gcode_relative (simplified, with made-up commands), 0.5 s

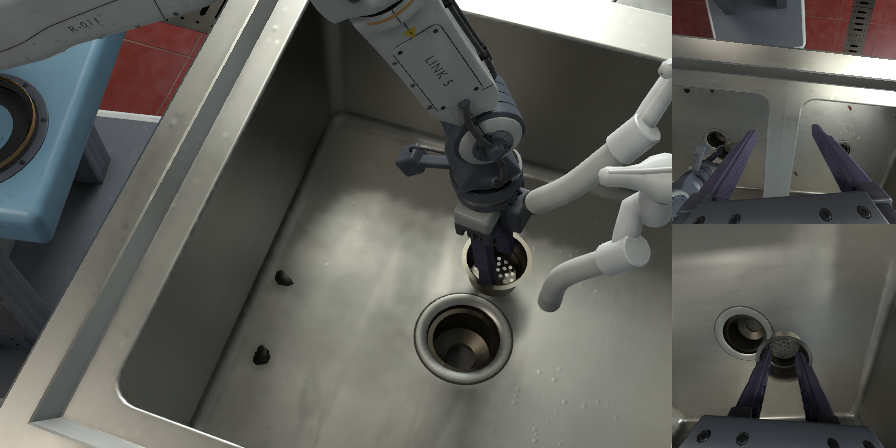R 773 -127 606, 16 -6 -98, 36 93 0, 33. L 597 119 847, 0 0 -100, 0 100 0, 80. Camera 724 -608 1531, -13 47 -87, 98 17 -5

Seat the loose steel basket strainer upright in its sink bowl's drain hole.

T1 G91 G1 X-10.8 Y-47.1 Z-14.0 A0.1 B-0.1 C0.0 S35.0
T2 G91 G1 X0.0 Y0.1 Z0.0
